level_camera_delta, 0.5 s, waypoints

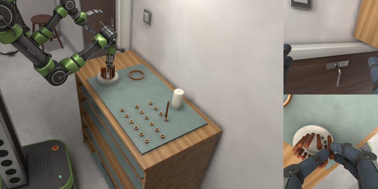R -136 805 1261, -3 100 -4, -17 -5 -98, 3, tips 0 -11 145, 12 7 146, -12 11 147. L -255 664 1554, 77 38 52, -31 93 -22, 126, tips 0 75 145, 12 -74 147, -12 -74 147. Base. Camera 1825, 4 63 78, 100 -6 0

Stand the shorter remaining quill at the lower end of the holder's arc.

R483505521500501500497t500501500i500500499m500498500 B500500500
